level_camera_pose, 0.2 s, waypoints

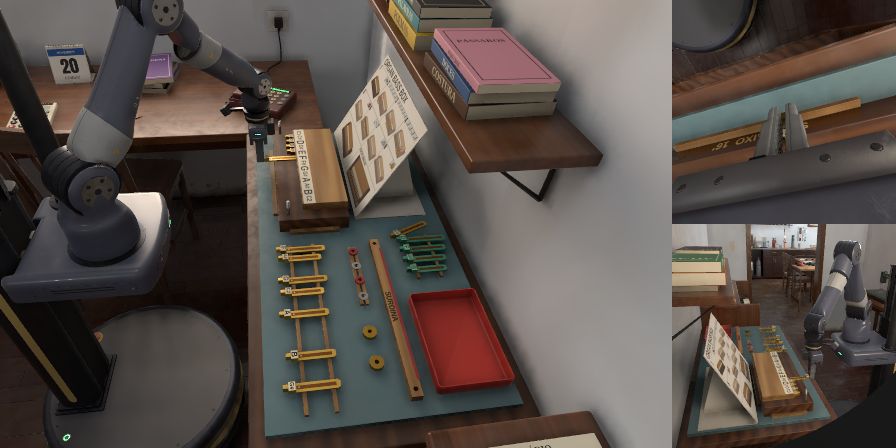R -185 761 1092, 0 100 -1, -14 1 99, 7. Base. Camera 830, 3 68 73, 100 -4 0
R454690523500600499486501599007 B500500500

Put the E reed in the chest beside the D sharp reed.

R460690524500600499486501599000
